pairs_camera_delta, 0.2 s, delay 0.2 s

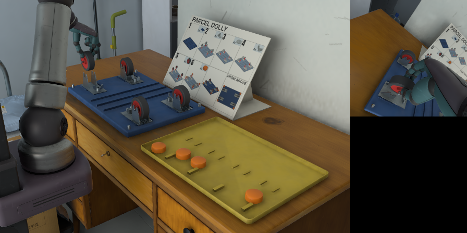R -334 -238 1621, 1 89 46, 81 -27 52, 20, tips 15 30 124, 24 65 125, 6 65 125, -10 42 56, -22 42 51. Base. Camera 661, 0 -90 -44

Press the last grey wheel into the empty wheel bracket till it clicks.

position x=+1 y=+30 z=+16 rotation rx=-0.6 ry=+0.3 rz=+0.6 grip=-15 thumb thumb_x=+3 thumb_y=+22 thumb_z=-8 index index_x=-1 index_y=-13 index_z=-4 middle middle_x=-1 middle_y=-11 middle_z=-4 ring ring_x=+0 ring_y=+0 ring_z=+0 little little_x=+1 little_y=-1 little_z=+1 | base forward=+0 left=+0 turn_left=+0.0
